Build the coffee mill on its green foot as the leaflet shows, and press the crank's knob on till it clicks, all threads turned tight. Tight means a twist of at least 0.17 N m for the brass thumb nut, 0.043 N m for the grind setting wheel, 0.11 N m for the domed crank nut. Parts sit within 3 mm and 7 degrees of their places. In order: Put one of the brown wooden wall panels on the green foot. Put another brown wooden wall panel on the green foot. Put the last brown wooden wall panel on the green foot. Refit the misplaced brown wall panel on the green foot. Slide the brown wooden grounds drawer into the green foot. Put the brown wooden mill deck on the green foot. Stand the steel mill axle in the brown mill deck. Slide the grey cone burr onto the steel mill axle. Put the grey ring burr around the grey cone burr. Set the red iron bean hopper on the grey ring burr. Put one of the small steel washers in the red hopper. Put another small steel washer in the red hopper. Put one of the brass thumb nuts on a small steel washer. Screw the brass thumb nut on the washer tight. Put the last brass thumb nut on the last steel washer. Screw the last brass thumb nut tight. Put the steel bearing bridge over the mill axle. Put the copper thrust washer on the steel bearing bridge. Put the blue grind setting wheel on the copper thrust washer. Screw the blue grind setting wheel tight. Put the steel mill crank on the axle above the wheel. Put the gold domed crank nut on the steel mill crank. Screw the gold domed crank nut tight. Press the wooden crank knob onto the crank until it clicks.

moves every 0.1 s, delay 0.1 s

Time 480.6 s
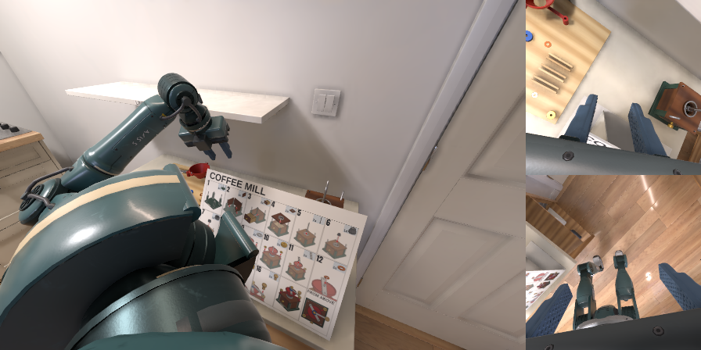C535 R595539249500600501554500416110e597498175 L465571377518589542598482496041e406563315 E557534

L458525515497470502500e496503490
L461528513496470502500e497501493
L464531510495470501500e498499496
L466532507495470501500e499500498
L467534505495470501500e500501500
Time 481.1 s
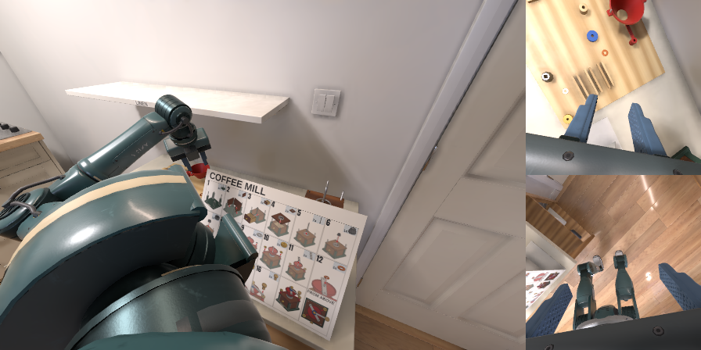C535 R595539249500600501554500416110e597498174 L443586385492592539585486550041e404564309 E557534

L468536503495470501500e501501501
L469539500494470502500e502502503
L470541497494470503500e503504504
L470544493495472504500e502505502
L471545490497477505500e501506498
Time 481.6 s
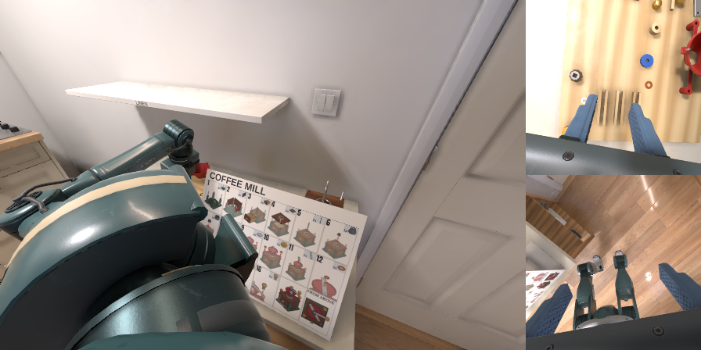C535 R595539249500600501554500416110e597498174 L426606385472594519545496589041e405565310 E557534

L473544484499485507500e498506490
L476541478500493508500e493499484
L482531478501499505500e491491484
L488520482501502503500e491487486
L495510489e495491493
